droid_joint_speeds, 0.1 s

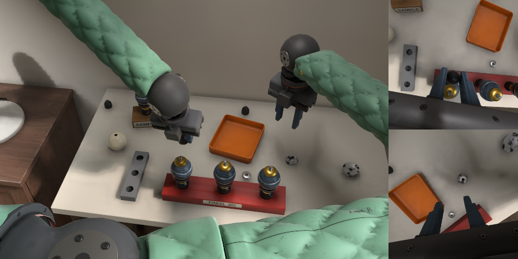R joints 87 66 -94 107 -94 84 -115, 730 -432 153, 0 0 -100, -41 -91 0, 39. L joints 114 2 -118 117 79 -63 117, 582 -192 174, 35 0 -94, 1 -100 0, 24. Torso joints 714. Base. Camera -78 -430 913, 67 21 -71, 28 -96 -2

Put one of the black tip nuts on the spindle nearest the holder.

[0.00, -0.01, 0.00, -0.01, 0.00, 0.00, 0.00, 0.65, 0.02, -0.03, 0.07, 0.08, 0.02, -0.06, 0.10, 0.87, 0.000, 0.000, 0.000, 0.00]
